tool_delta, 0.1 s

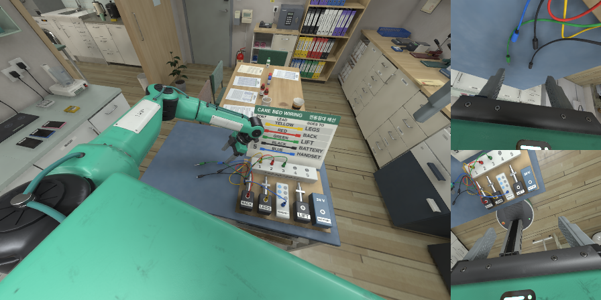R 380 157 173, 0 100 0, 91 0 -41, 110. L 2 616 447, -59 80 -12, 22 1 -98, 72. Base. Head 24 52. Camera 744, 0 79 61, 100 0 0

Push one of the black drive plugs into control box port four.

R500500500 L510495529502494503500 E499500
